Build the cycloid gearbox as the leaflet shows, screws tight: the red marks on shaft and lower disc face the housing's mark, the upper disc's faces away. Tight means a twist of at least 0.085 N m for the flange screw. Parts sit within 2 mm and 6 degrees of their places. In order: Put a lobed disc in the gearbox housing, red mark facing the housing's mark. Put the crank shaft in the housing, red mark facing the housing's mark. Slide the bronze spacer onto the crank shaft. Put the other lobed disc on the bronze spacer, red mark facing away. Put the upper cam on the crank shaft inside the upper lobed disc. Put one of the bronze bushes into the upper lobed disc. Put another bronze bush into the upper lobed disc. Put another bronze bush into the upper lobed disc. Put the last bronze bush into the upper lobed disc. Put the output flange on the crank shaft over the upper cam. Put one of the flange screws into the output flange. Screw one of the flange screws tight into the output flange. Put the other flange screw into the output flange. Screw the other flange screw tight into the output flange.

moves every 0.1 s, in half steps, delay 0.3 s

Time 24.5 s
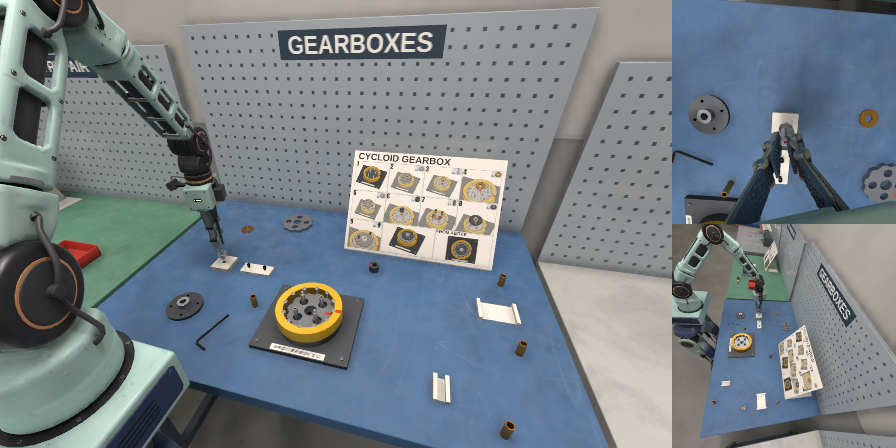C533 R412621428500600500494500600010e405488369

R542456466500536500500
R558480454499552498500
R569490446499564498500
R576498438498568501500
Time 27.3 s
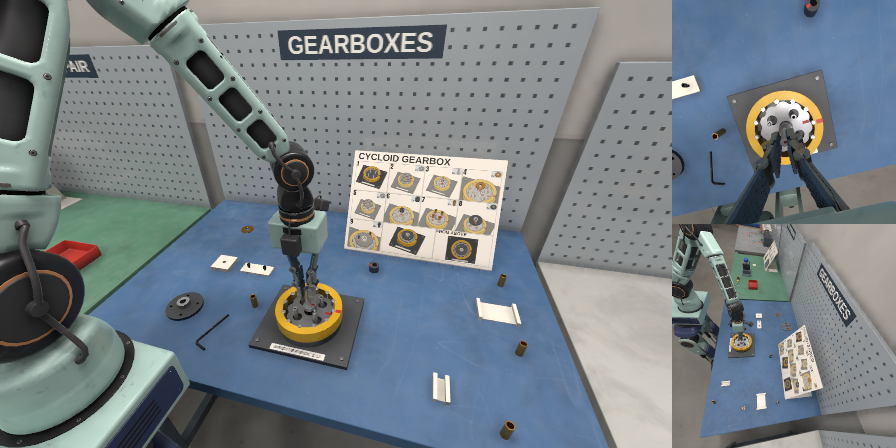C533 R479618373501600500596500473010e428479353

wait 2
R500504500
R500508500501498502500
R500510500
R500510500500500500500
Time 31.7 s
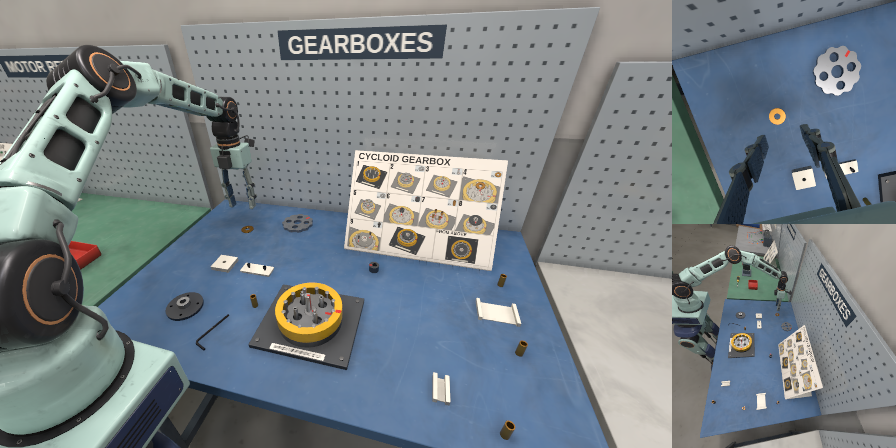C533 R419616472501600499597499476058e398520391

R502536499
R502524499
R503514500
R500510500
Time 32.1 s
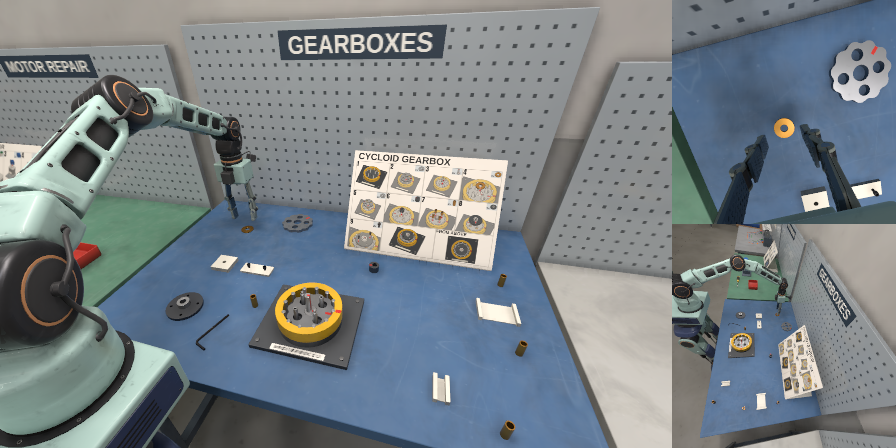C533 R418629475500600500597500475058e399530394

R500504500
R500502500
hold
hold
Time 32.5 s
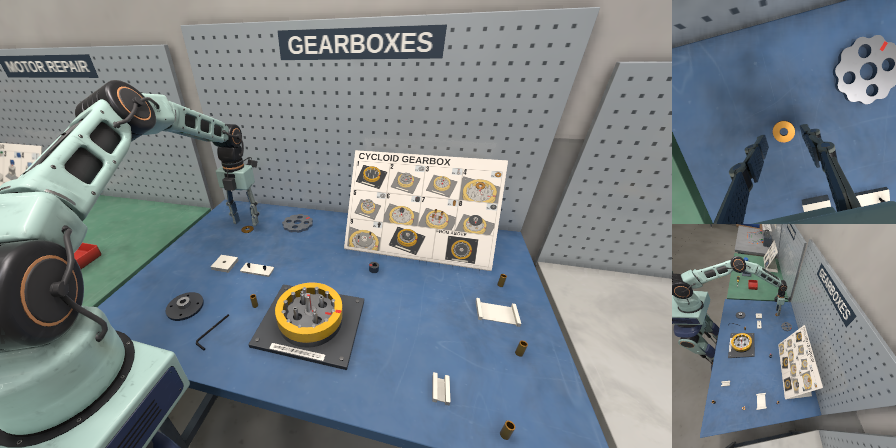C533 R418634475500600500597500476058e399531395

R500510500
R500520500
R500524500
R501520502
R503516500
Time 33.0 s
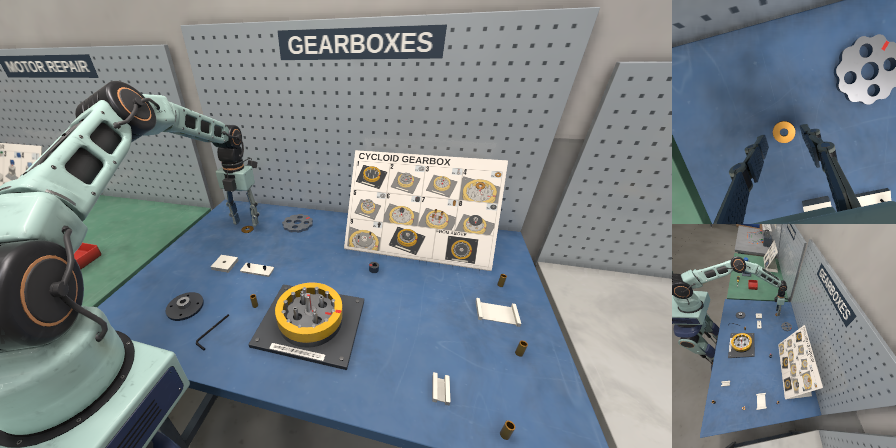C533 R418635474500600501597500476058e399532395

R502512499
R500506500
hold
hold
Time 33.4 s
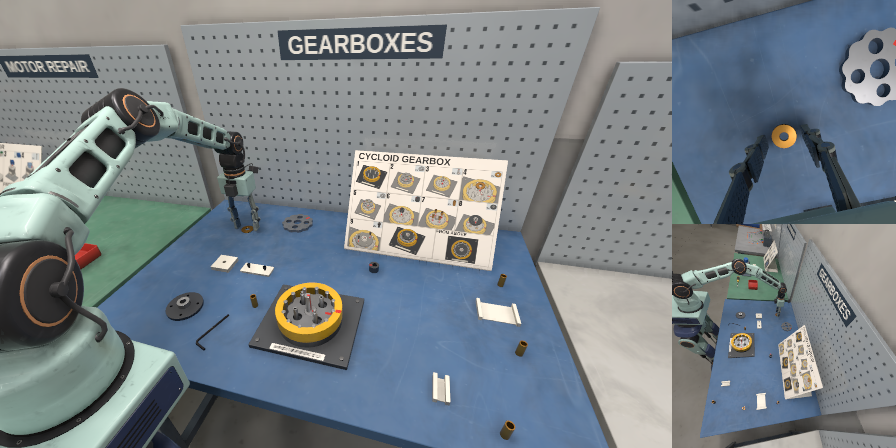C533 R418639475500600500597500476058e400535396

R500500500500500500473
hold
hold
hold
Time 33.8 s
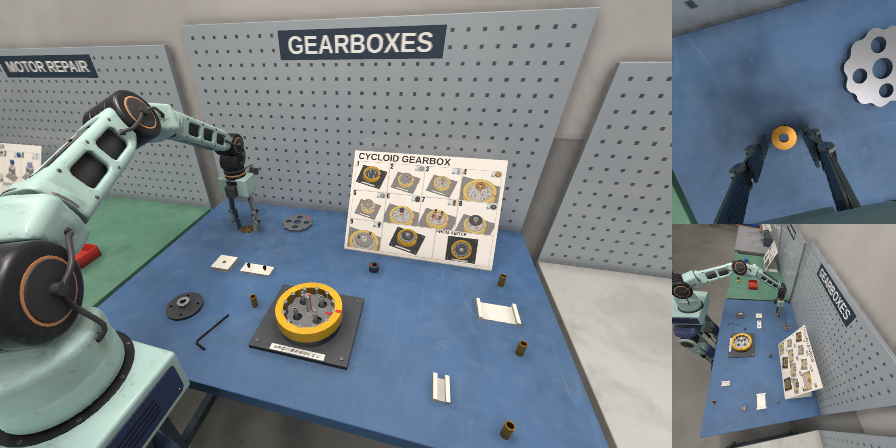C533 R418640475500600501597500476058e400535396

hold
hold
hold
hold
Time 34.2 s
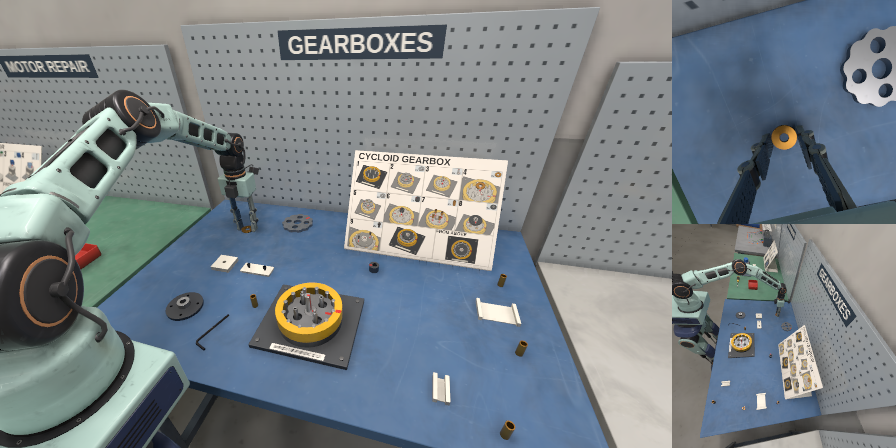C533 R418640475500600501597500476041e400535396

R500488500
R500472500
R500452500
R500436500e492466489
R502410496e490452485
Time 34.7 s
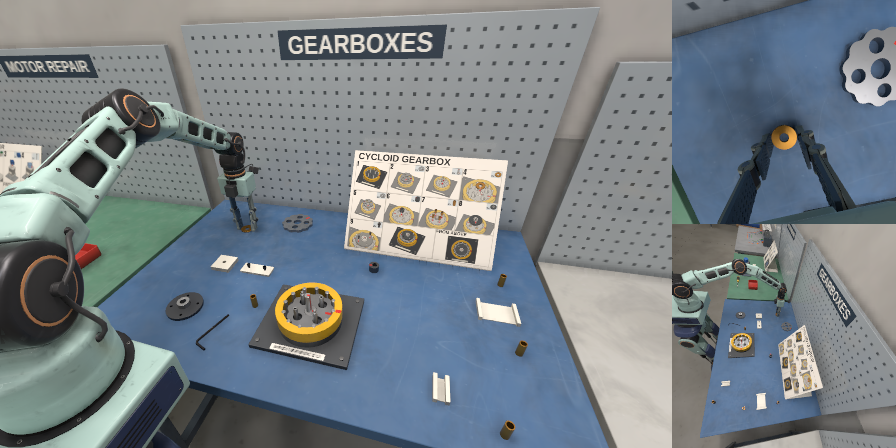C533 R418638475500600501597500476040e400535396

R507396485
R526410454
R549438424
R563466402
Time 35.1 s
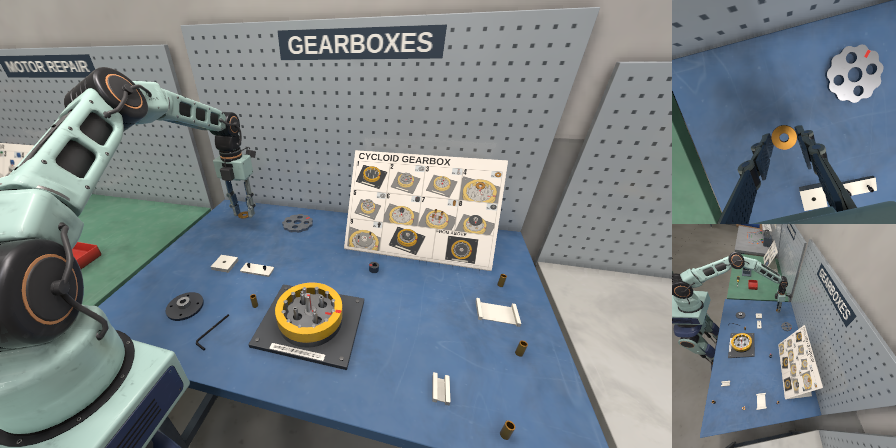C533 R418622474500600501597500476040e398526393

R564488393497502500500
R568500388
R569500390
R569500390e520448456
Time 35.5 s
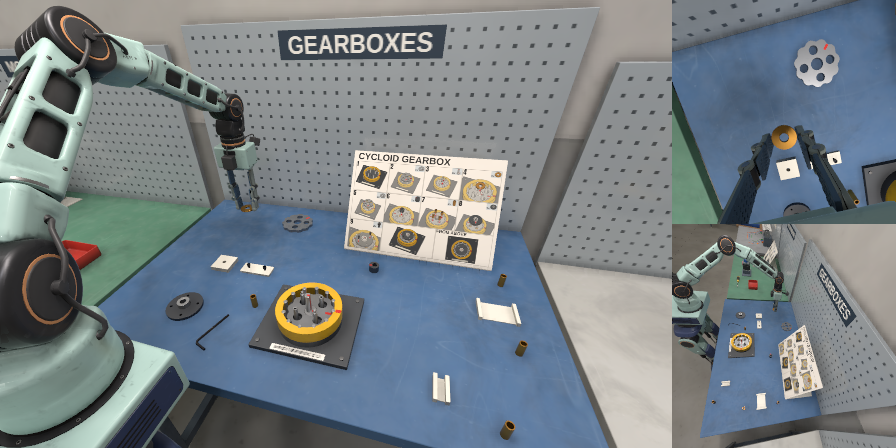C533 R429611457500600502597501475040e399506383

R567500391
R567500391
R567498391497502500500
R569500390
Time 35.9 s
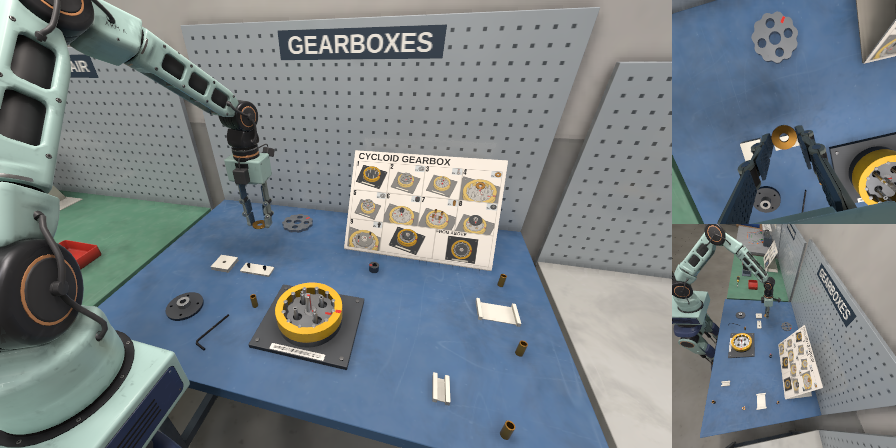C533 R441611436500600501597500475040e403492373

R567500391
R566500392
R567498394
R563500399499502498500e531484468
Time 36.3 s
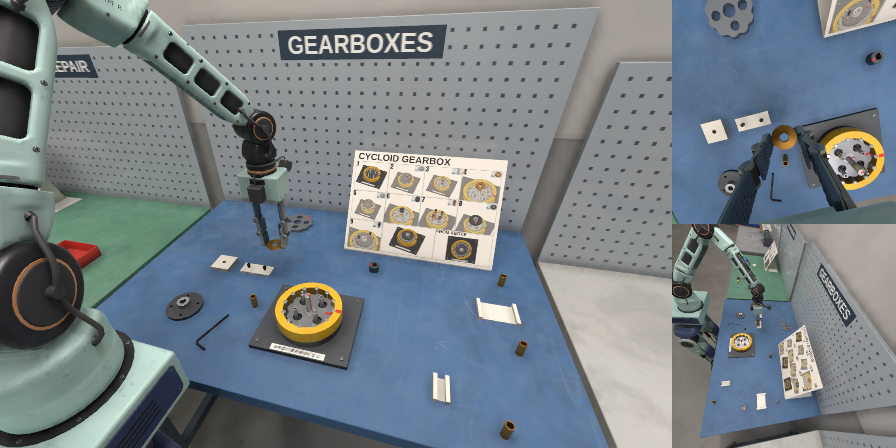C533 R458611408500600501597500474040e411483363

R556500409e528488473
R545502429e525492480
R536504443e524498488
R525510460e519502496
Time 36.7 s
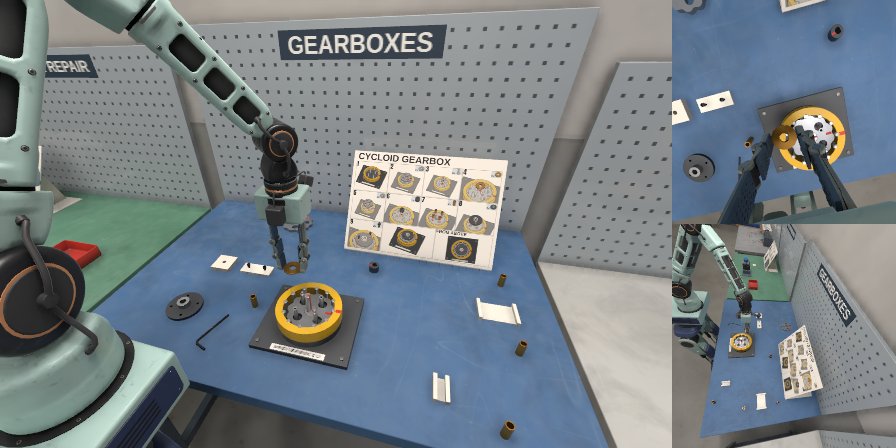C533 R470611388500600501596500473040e419478354

R518516473e517506503
R508518484e513508508
R502514496e509506509
R500510500e506506508
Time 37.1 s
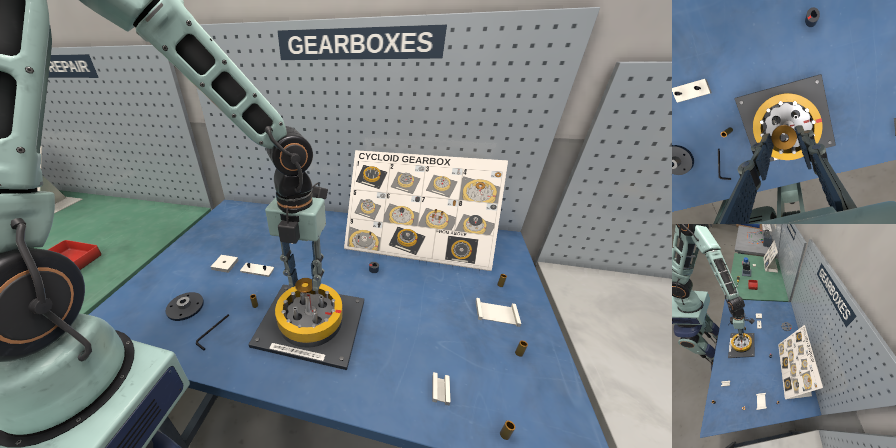C533 R478612375500600501596500473040e424477350

R500508500e503504505
Re502502503
hold
hold
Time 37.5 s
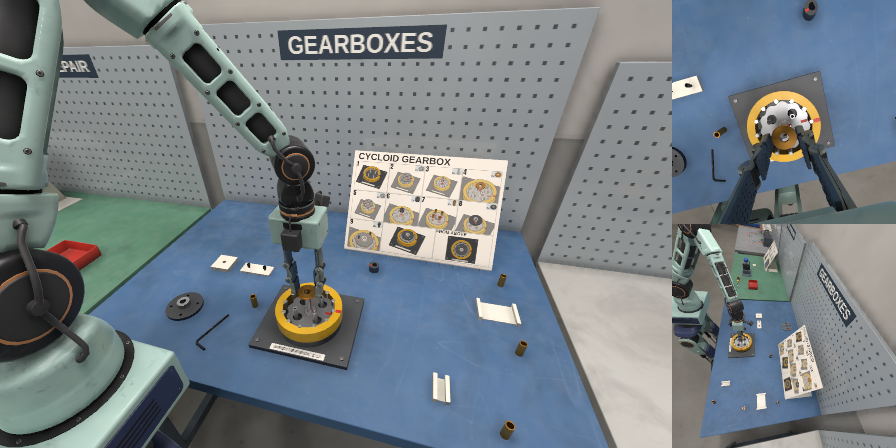C533 R479615373501600500596499473040e426478352

hold
R501502502
R500506503
R500510503
R500512500
R502512499
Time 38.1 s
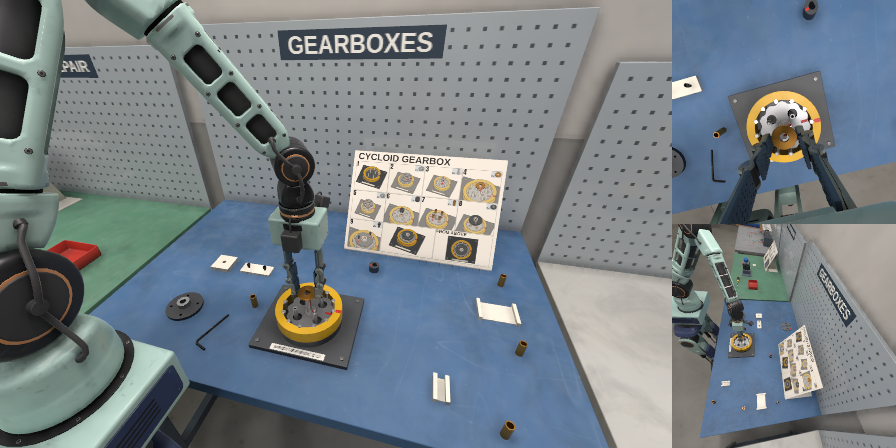C533 R479616373501600500596499473040e427478353

R500510500
R500510500
R500510500
R500512500
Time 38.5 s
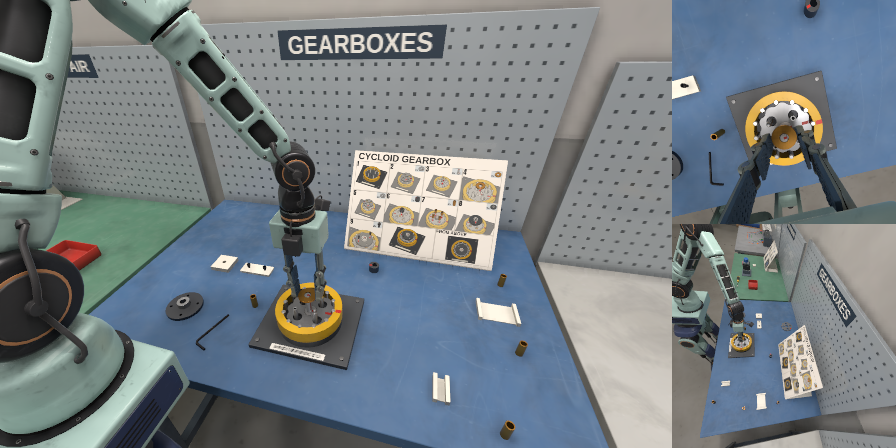C533 R479619373501600500596499473040e428479354

R500512500
R500510500
R500510500
R500510500
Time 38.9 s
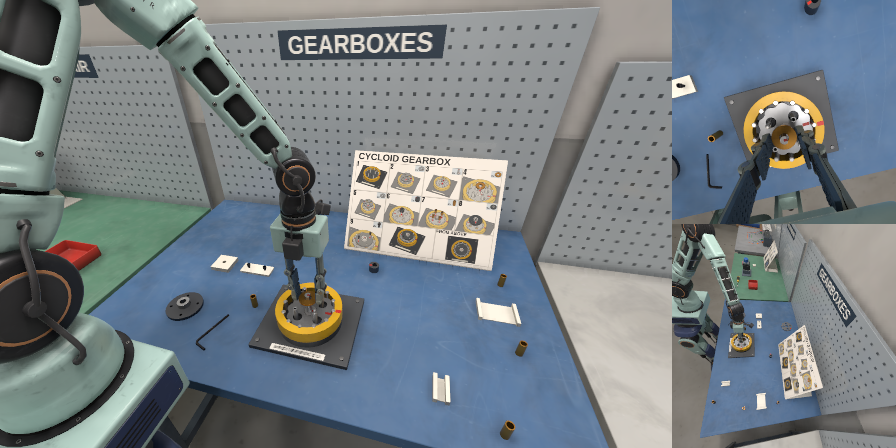C533 R479621373501600500596499473040e429480355

R500510500
R500512500
R500512500
R500510500
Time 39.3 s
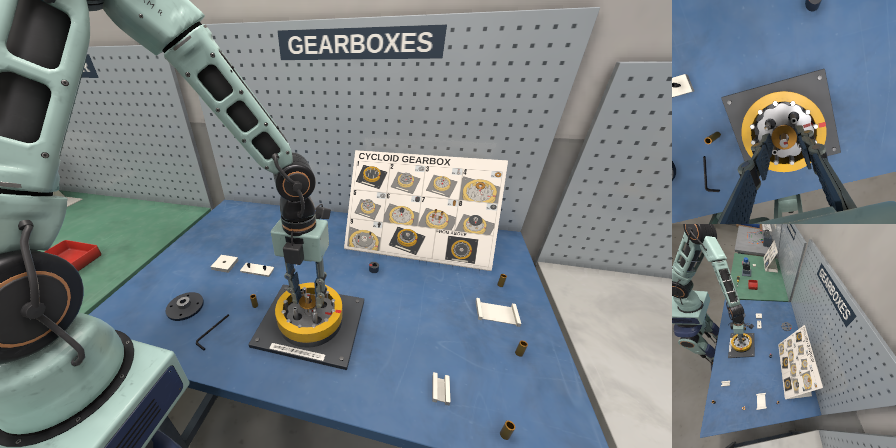C533 R479623373501600500596499473040e431482357

R500510500
R500510500
R500512500
R500512500
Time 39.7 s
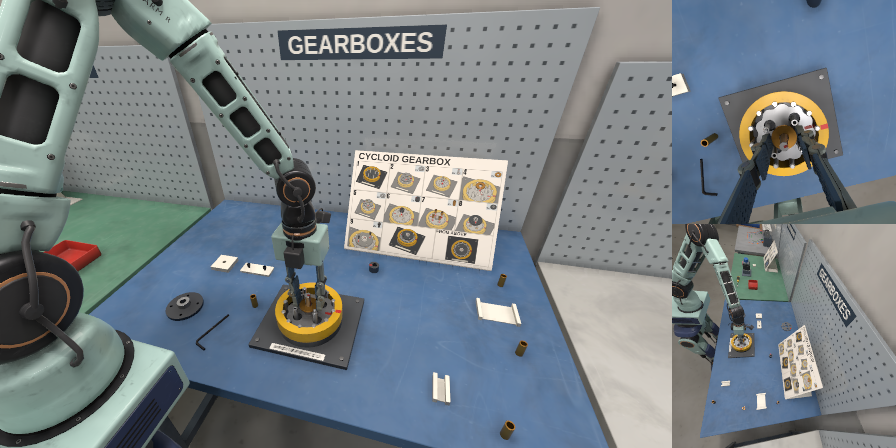C533 R479626373501600500596499473040e432483358

R500510500
R500506500
hold
hold
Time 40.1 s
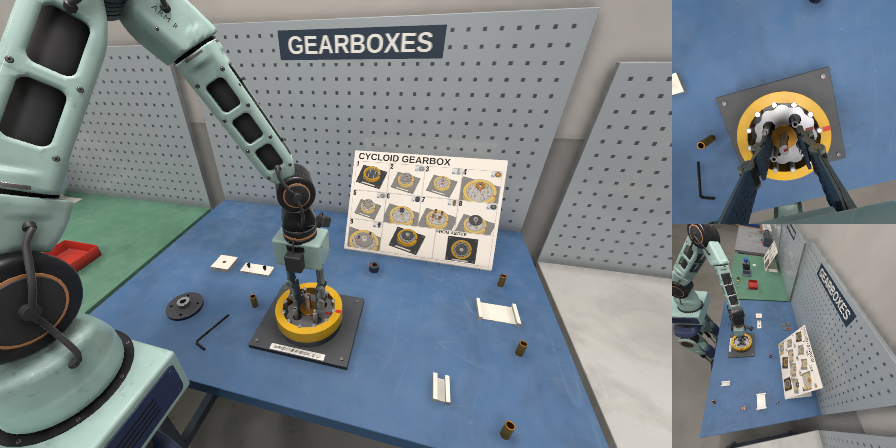C533 R479628373501600500596499473040e434484359

R500500500500500500510
R500500500500500500508
hold
hold
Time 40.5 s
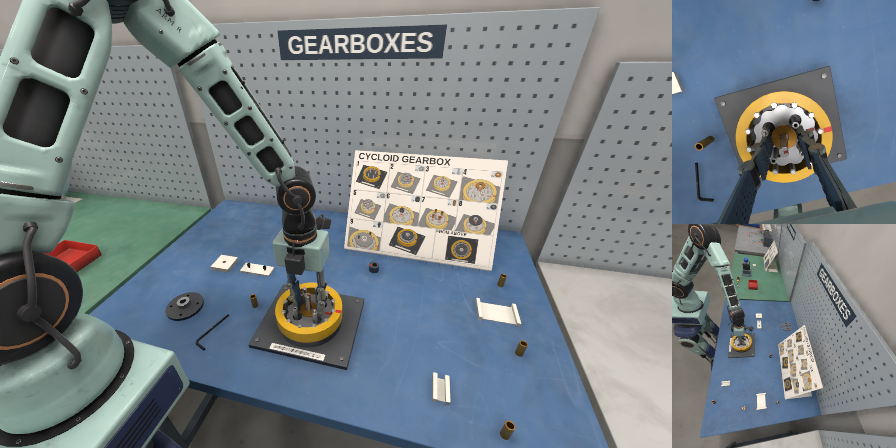C533 R479629373501600500596499473040e435485359

R500498500
R500484500
R500468500
R499458498
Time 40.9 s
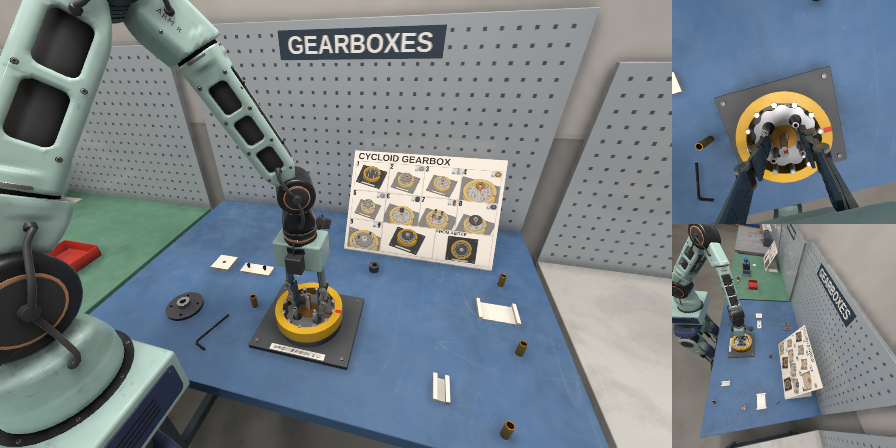C533 R479629373501600500596499473049e435485359

R500452500
R499448506
R497450520500500500540
R491462553501504502540e468498503
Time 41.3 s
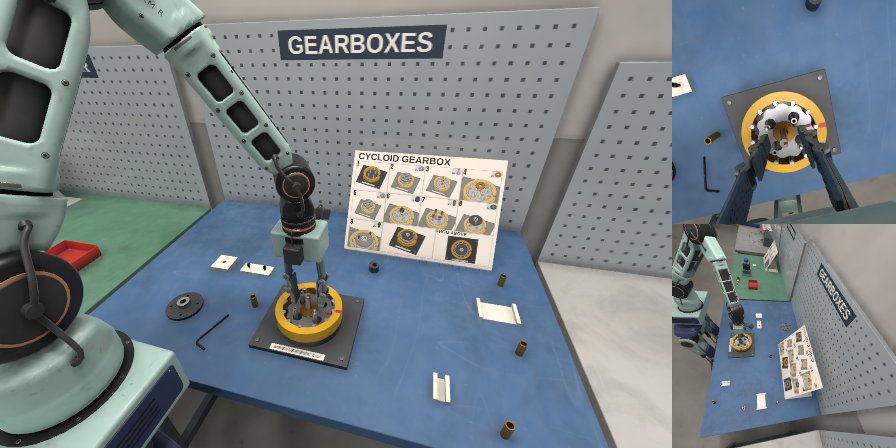C533 R479622373501600501596499473049e431481356

R484478585501506502540
R480492610500508500540
R478500618502508499540
R476502622503508498535
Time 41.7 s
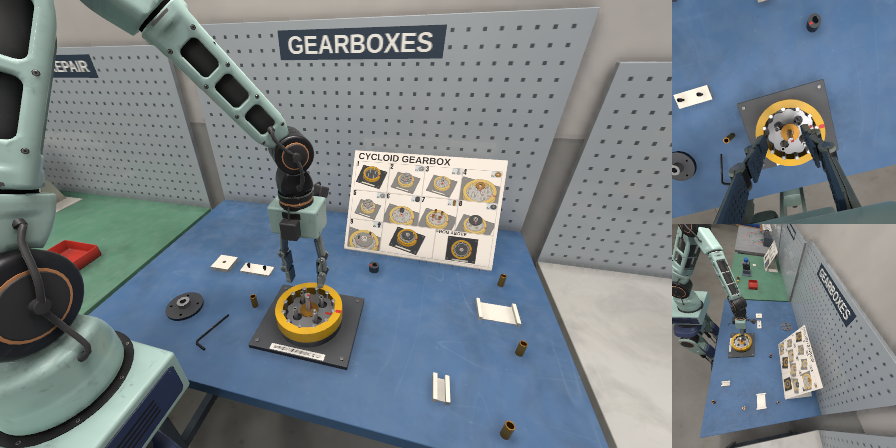C533 R478612381500600502596500471065e425478353

R478500618503508498500
R478500621504510499500
R478502621504510499500e481548555
R478502621504508499500
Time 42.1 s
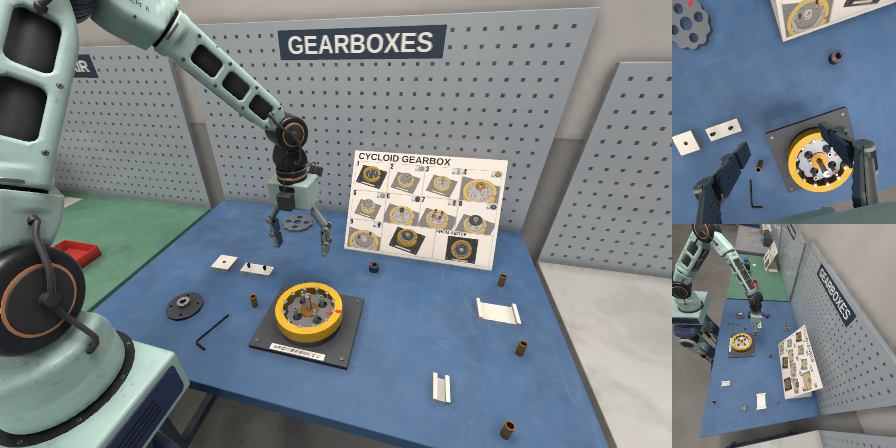C533 R473612406502600502594499465120e419484363

R478502621504508499500
R478500621504508499500
R478500618504508499500
R480502620504508499500
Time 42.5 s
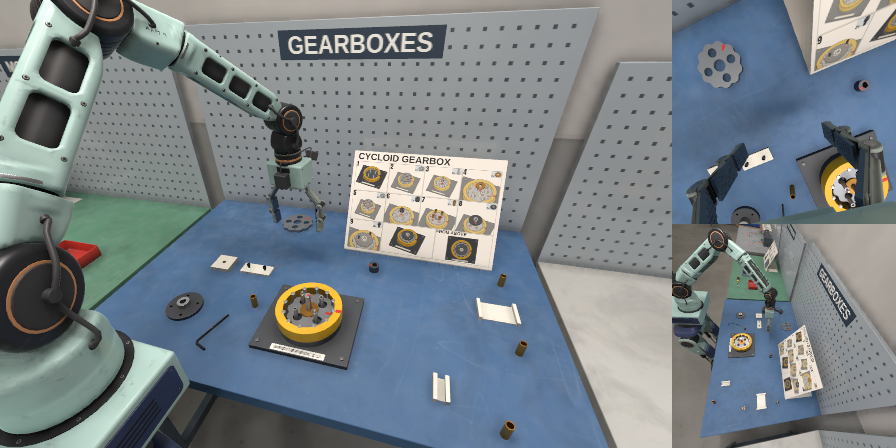C533 R469612433502600503591499459120e415495375

R481504619504508499500
R482508616504510499500
R484518605504510499500
R488540580504506499500
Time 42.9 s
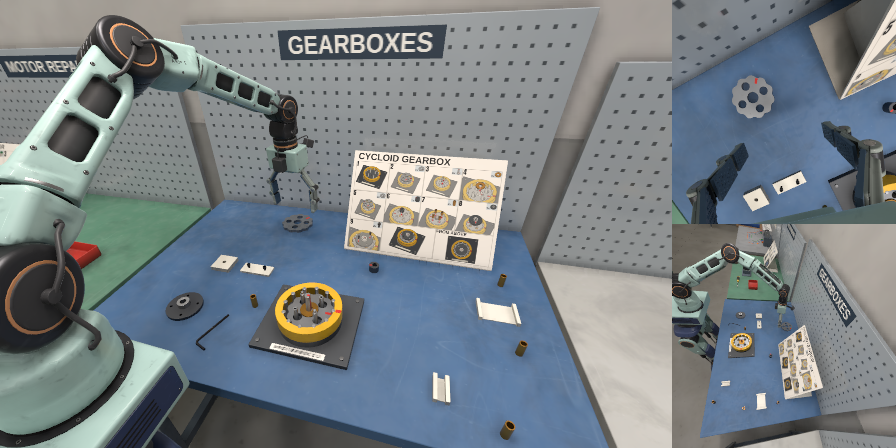C533 R464612459503600504588499453120e416509386

R494560553
R498568528
R503568510
R504554502
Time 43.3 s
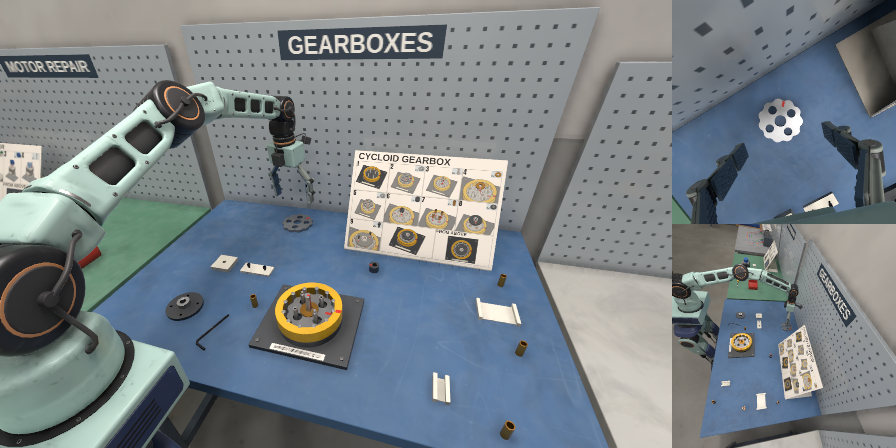C533 R460618478504600505586499448120e422532395

R503540500
R501526502
R500518500
R500510500
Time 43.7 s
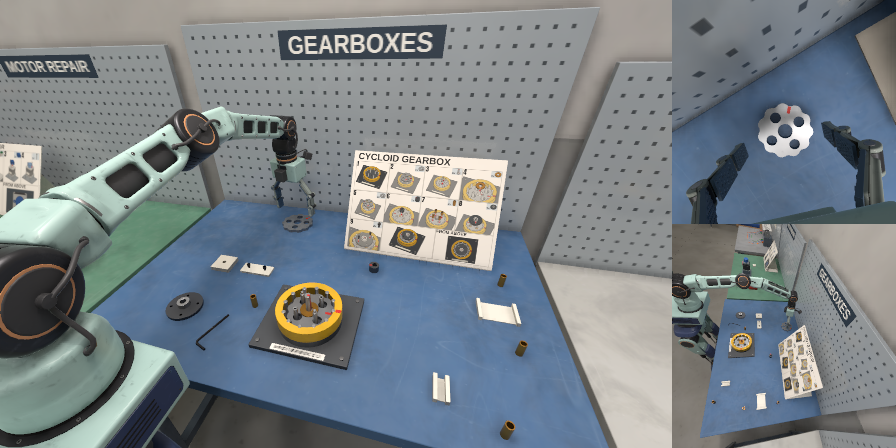C533 R460631481504600506586499448120e425544396

R500508500
hold
hold
hold
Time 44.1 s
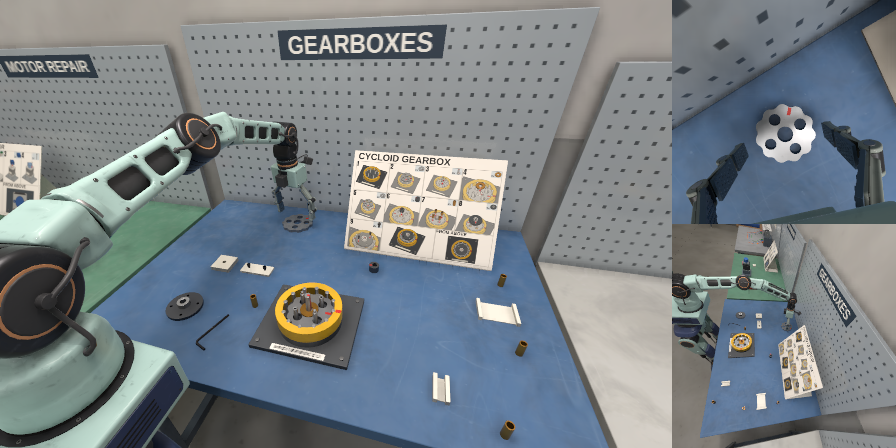C533 R460634481504600506586500448120e426546397

R500510500
R500522500
R502526499
R500520500
R500516500
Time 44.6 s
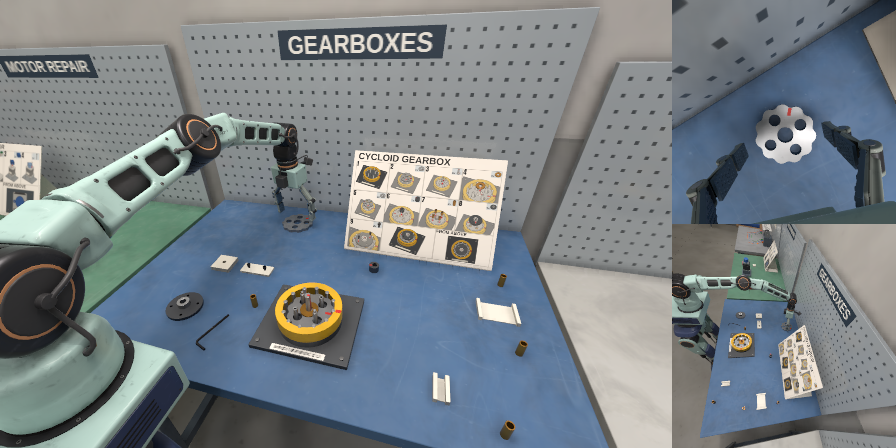C533 R460635481504600506586500448120e426547397

R500514500
hold
hold
R500498500500500500475
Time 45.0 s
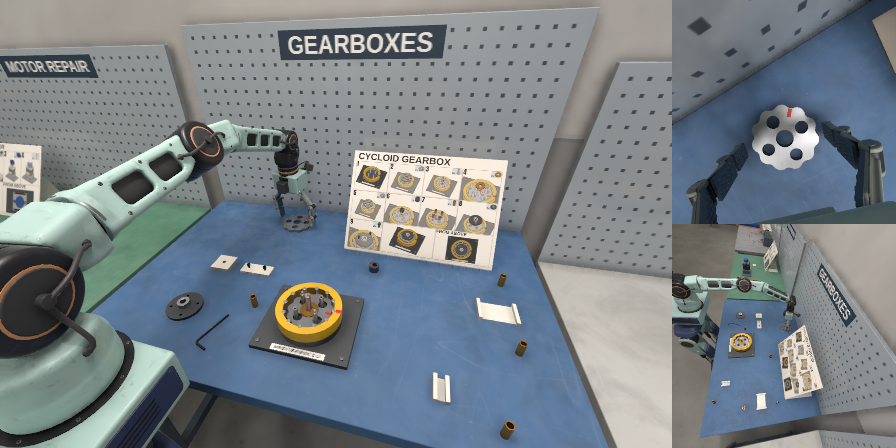C533 R460640481504600506586500448120e426550397

hold
hold
hold
hold
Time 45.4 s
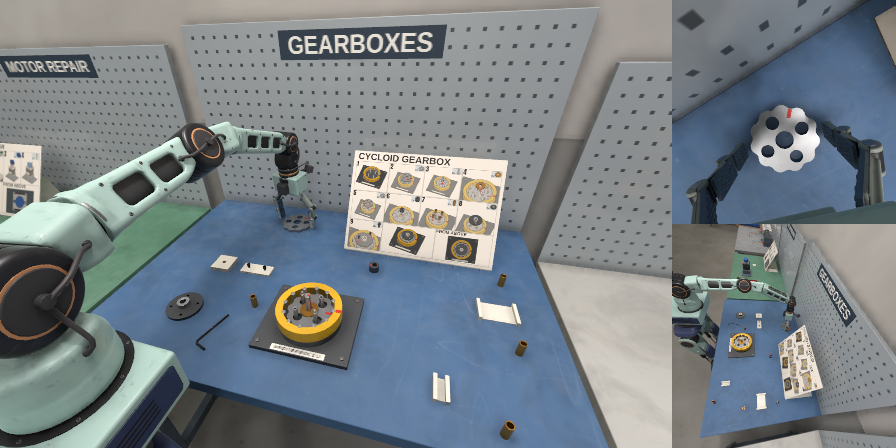C533 R461641481504600506586500448120e426551397

hold
hold
hold
R500488500
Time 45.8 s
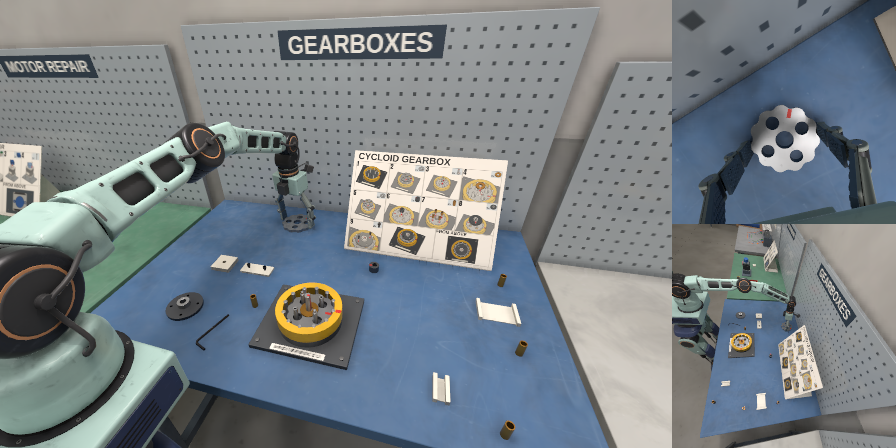C533 R461641481504600506586500448106e427551397

R498472501
R500450503
R500434500e485462496
R500408497
R500392490500498500500
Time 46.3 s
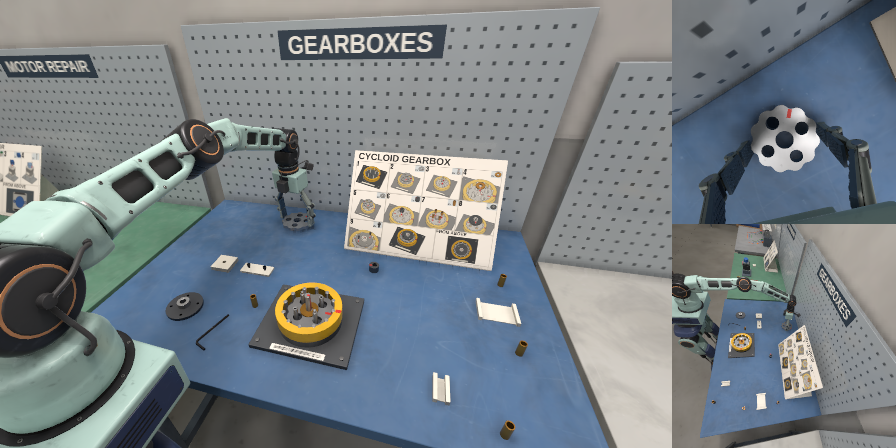C533 R461639481504600506586500448105e426549397

R505402469500488500500
R511430446500474500500
R513464425499456498500
R514482409499438498500
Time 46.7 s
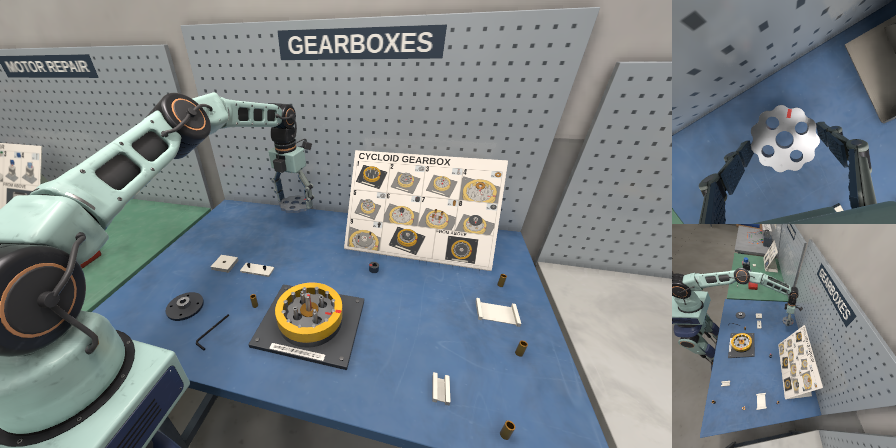C533 R461621480504600506586500449105e423537396

R518492394497430500500
R520494383497430500500
R520496380498430501500
R519496381498430501500e526432443
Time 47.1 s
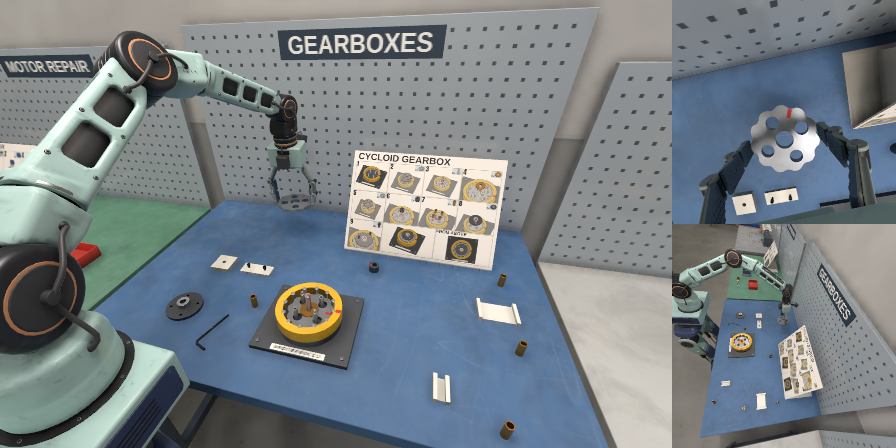C533 R464612462502600508599499486105e418514388

R522496379497428500500
R520496380497428500500
R520496380497428500500
R520496380497428500500
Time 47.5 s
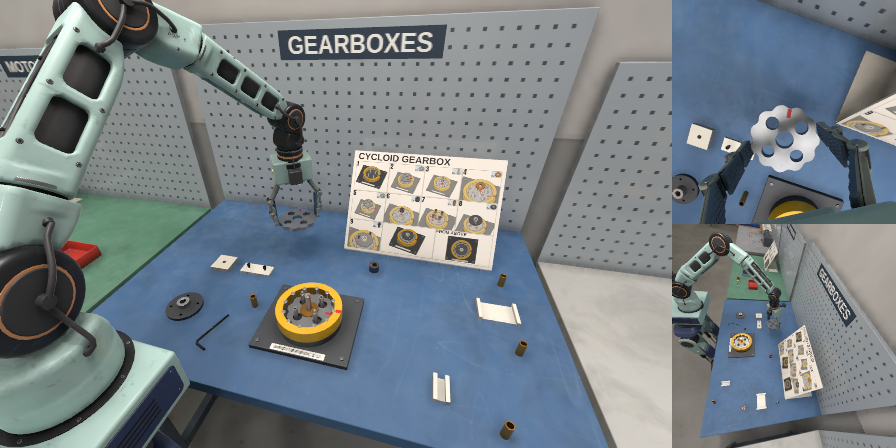C533 R467612440498600509595499532105e423496375

R522496382497428500500
R522496382498428501500
R521496385498430501500
R520498390497432500500
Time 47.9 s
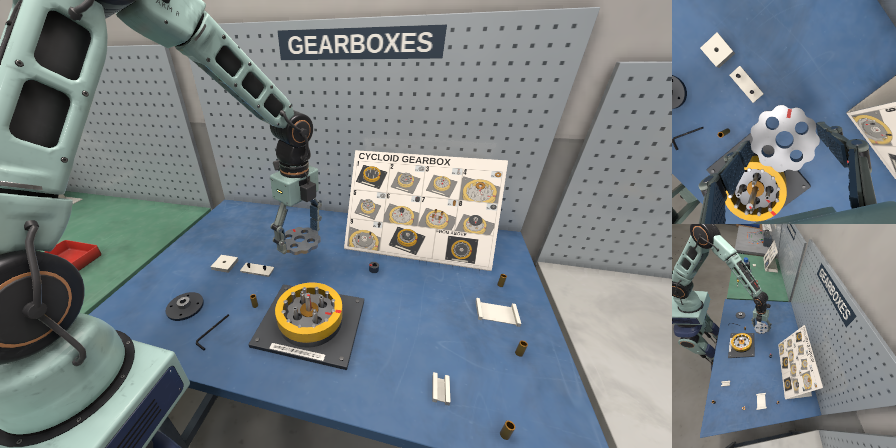C533 R472612410495600505559498581105e430484361

R515498411497436500500e512484462
R511498433498442501500e508490473
R510500449500460500500
R509504454499478498500
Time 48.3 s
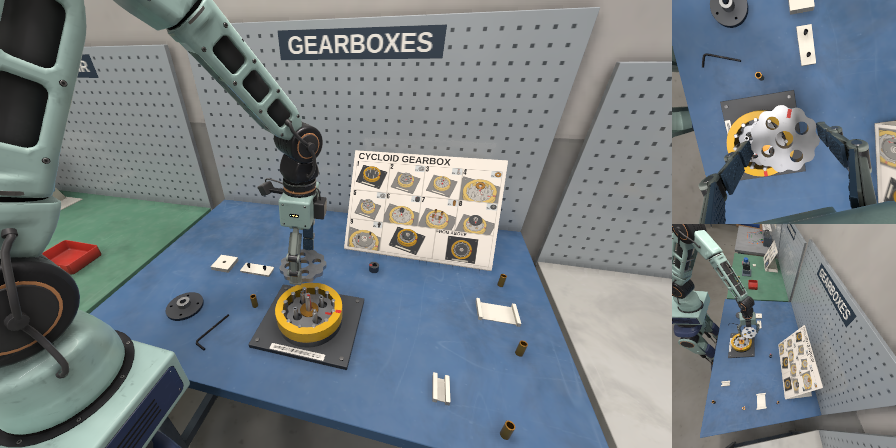C533 R476612386494600502511499599105e436478347

R507510465
R504514478
R503514490
R500510497
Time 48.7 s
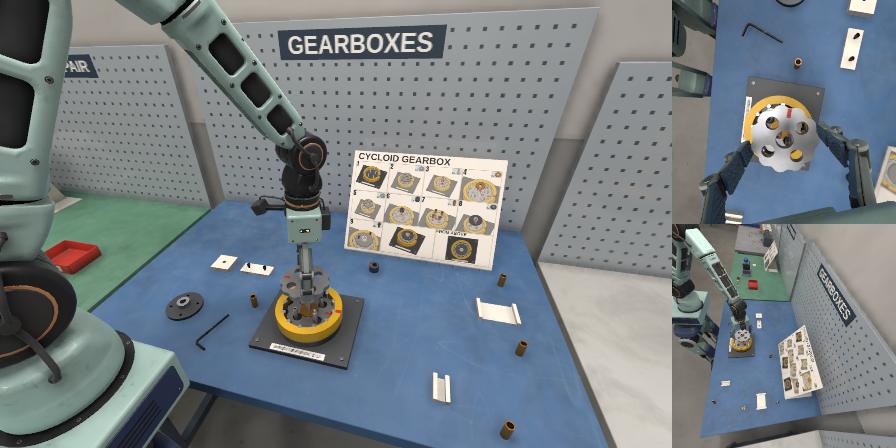C533 R478613375494600499485500599105e437476342

R497506500
R498504501
hold
R500498500
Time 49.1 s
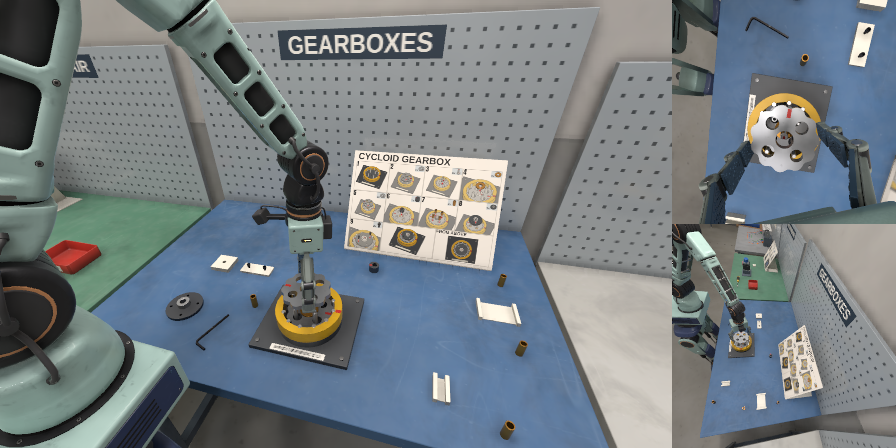C533 R479616373494600499485500599105e439477342

hold
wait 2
R500502500
R500506500
R500508500
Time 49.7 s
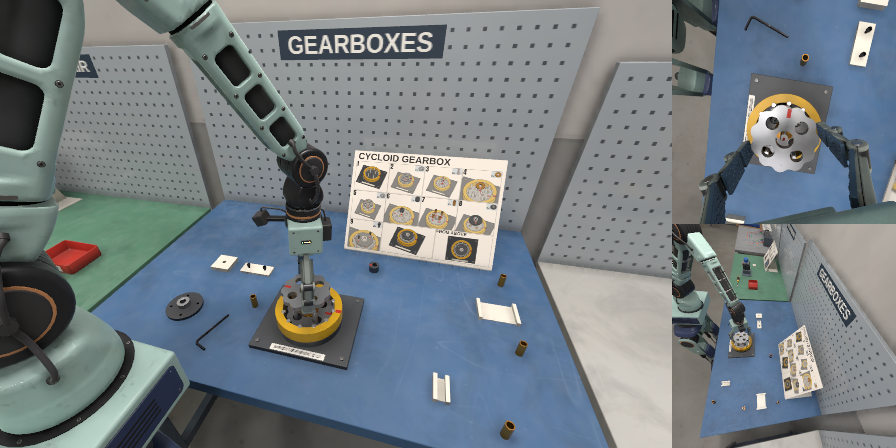C533 R479617373494600499485500599105e440477343

R500508500
R499508498
R500508500
R500506500
